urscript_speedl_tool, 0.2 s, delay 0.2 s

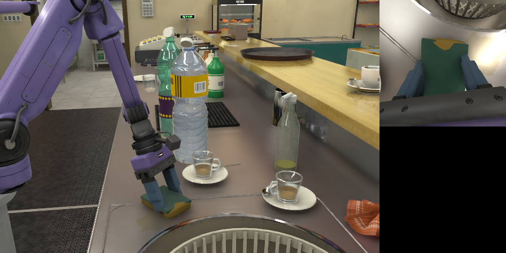R -57 428 736, 32 93 -20, -52 0 -85, 58. Camera 448, -1 32 95, 100 2 0

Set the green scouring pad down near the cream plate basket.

speedl(in_tool([0.007, -0.069, 0.007, 0.00, 0.00, 0.00]), a=5)
rq_move(100)
